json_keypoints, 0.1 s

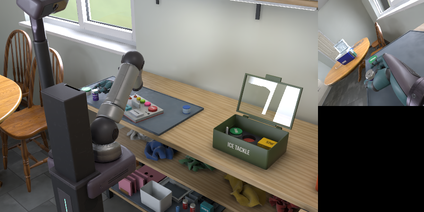R 416 486 67, -82 48 -31, 50 86 0, 27, tips 15 18 124, 15 76 125, 6 44 74, -10 40 66, -21 39 60. Base. Camera -730 -1012 879, 67 60 -44, 66 -75 -2
{"arm": {"points": [514.8, 428.4, 104.4, 404.4, 465.4, 67.0, 428.1, 506.0, 66.9], "thumb": [14.9, 17.9, 124.3], "index": [15.4, 75.8, 125.3], "middle": [6.2, 44.0, 73.6], "ring": [-10.1, 40.4, 66.0], "little": [-21.1, 38.7, 59.7]}, "base": [0.0, 0.0, 0.000]}

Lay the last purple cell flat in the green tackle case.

{"arm": {"points": [515.3, 428.5, 92.4, 406.5, 468.3, 55.0, 427.0, 503.4, 54.8], "thumb": [14.9, 23.9, 123.3], "index": [15.4, 69.8, 124.3], "middle": [6.2, 44.0, 73.7], "ring": [-10.1, 40.4, 65.0], "little": [-21.1, 38.7, 58.7]}, "base": [-0.1, 0.1, 0.000]}
